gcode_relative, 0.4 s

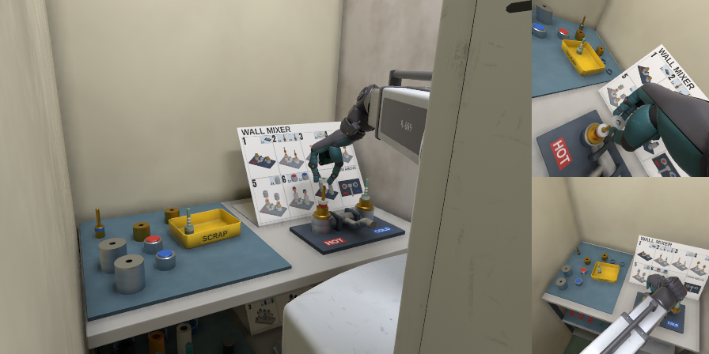R 640 -165 163, 0 0 -100, 85 53 0, 20, tips 16 30 122, 24 65 123, 6 65 123, -8 29 69, -17 31 62. Base. Camera -147 353 433, 88 -39 -28, -40 -92 2

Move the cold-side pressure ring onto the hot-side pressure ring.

G91 G1 X-1.5 Y-0.4 Z-21.4 A0.0 B0.0 C0.0 S5.7
